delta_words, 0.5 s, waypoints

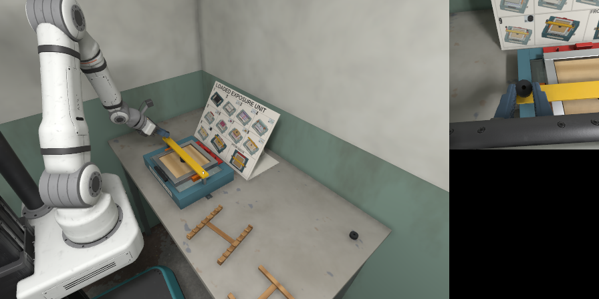R -269 602 905, 56 71 43, 61 0 -79, 24. Base. Camera 735, -1 61 79, 100 1 0

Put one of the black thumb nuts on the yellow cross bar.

R down 2 tipaway 0 close 24 B500500500
